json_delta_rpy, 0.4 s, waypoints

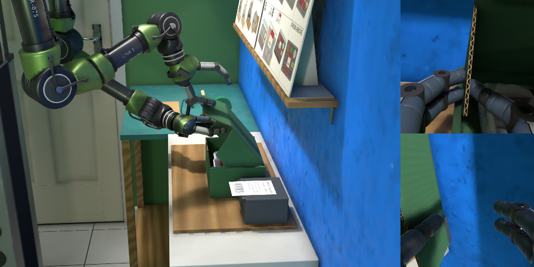R 528 -14 295, 83 -2 -55, 55 -1 83, 58, tips 0 -37 145, 12 38 147, -12 38 146. L 551 90 139, 99 -4 -15, -4 -100 0, 0, tips 0 6 143, 12 -9 145, -12 -10 146. Base. Camera 395 -1361 724, 6 92 -38, 100 -6 0

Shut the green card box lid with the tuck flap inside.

{"right": {"position": {"x": 7.8, "y": 0.3, "z": -57.5}, "rotation": {"roll": 0.4, "pitch": 18.5, "yaw": 0.1}, "grip": 0.49, "thumb": {"thumb_x": 0.0, "thumb_y": -4.3, "thumb_z": 1.0}, "index": {"index_x": 0.0, "index_y": 0.4, "index_z": -0.6}, "middle": {"middle_x": 0.0, "middle_y": -0.1, "middle_z": -0.1}}, "left": {"position": {"x": 1.3, "y": 1.1, "z": -0.3}, "rotation": {"roll": 0.1, "pitch": 0.1, "yaw": 0.0}, "thumb": {"thumb_x": 0.0, "thumb_y": -12.1, "thumb_z": -6.6}, "index": {"index_x": 0.0, "index_y": 12.0, "index_z": -4.9}, "middle": {"middle_x": 0.0, "middle_y": 5.4, "middle_z": -2.0}}, "base": {"forward": 0.2, "left": 0.0, "turn_left": 0.0}}
